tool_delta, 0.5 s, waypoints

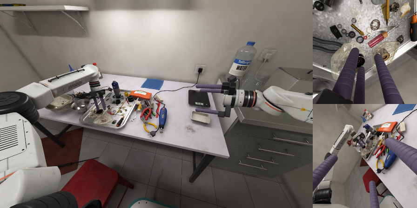R 200 286 390, -85 25 46, 50 13 86, 116. L -389 512 550, 11 93 -35, 82 -29 -50, 41. Camera 1313, 0 65 76, 100 0 0

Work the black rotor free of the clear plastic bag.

R500500500500500500500 L501499504500500500500
